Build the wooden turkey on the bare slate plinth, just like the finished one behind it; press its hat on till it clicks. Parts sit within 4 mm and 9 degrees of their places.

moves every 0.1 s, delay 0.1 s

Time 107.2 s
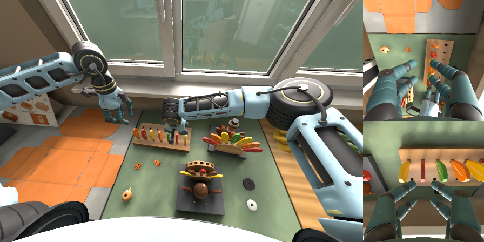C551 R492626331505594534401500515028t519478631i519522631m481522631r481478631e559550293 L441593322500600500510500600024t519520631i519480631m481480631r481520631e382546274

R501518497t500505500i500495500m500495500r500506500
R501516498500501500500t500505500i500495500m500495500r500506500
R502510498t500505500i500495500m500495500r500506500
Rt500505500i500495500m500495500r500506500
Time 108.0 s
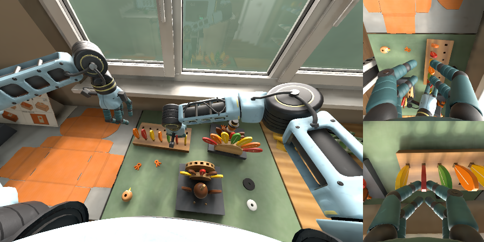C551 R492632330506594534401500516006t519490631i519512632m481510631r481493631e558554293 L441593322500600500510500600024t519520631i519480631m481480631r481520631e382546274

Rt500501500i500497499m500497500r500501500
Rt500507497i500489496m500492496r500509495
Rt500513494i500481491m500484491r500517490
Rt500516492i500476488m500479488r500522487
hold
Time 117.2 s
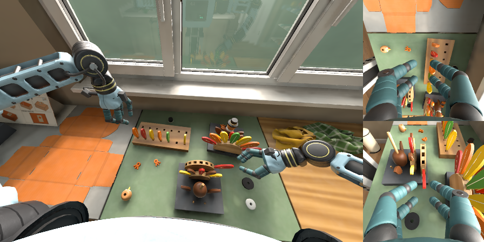C552 R561628288428569509511498599023t519480631i519520631m481520631r481480631e625557217 L441594322500600500510500600024t519520631i519480631m481480631r481520631e383546273

B464458501
B459452501
B457449502
B457450502
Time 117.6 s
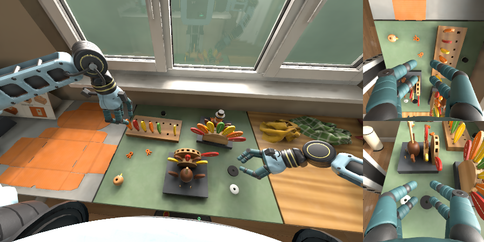C551 R561628288428569510511498599023t519480631i519520631m481520631r481480631e624557218 L441593322500600500510500600024t519520631i519480631m481480631r481520631e381546274

B460453502
B464458501
B470465501
B477474500
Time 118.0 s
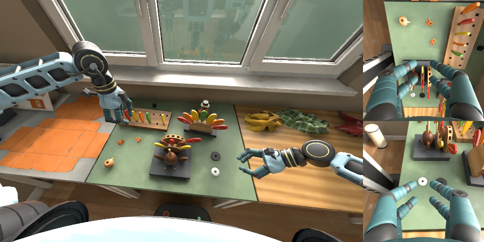C551 R560628289428568510511498599023t519480631i519520631m481520631r481480631e623557219 L440593323500600500510500600024t519520631i519480631m481480631r481520631e381546275

B486484500
hold
hold
hold
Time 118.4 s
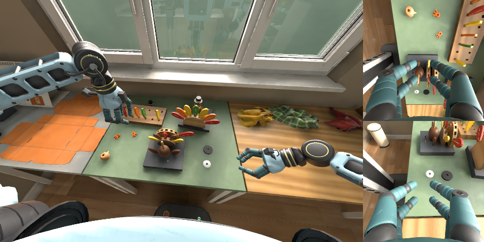C551 R560628289428568510511497599023t519480631i519520631m481520631r481480631e623557220 L440593323500600500510500600024t519520631i519480631m481480631r481520631e380546276

hold
hold
hold
hold
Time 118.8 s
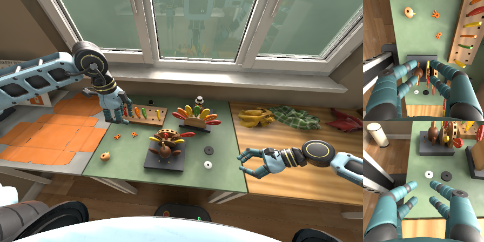C551 R560628288428569510511498599023t519480631i519520631m481520631r481480631e624557218 L441593322500600500510500600024t519520631i519480631m481480631r481520631e382546274

hold
hold
hold
hold
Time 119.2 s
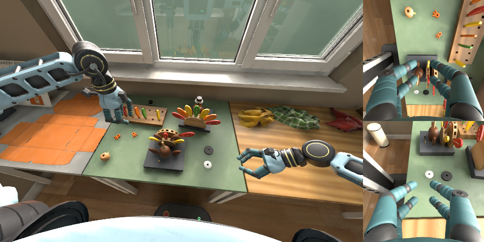C551 R560628288428569510511498599023t519480631i519520631m481520631r481480631e624557218 L441593322500600500510500600024t519520631i519480631m481480631r481520631e381546274

L499502503500496499500t500502500i500498500m500498500r500502500
L497505510500491497500
L494512523500482493500
L491518535501472490500m500499500
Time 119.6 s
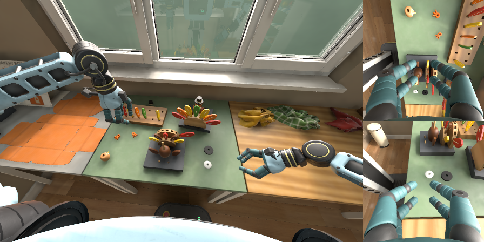C551 R560628288428569510511498599023t519480631i519520631m481520631r481480631e624557218 L440594323501600500507500600027t519521631i519479631m481479631r481522631e381546275

L488524547503463487500
L486529554504456485500
L484531559507452485500
L484532560509451485500
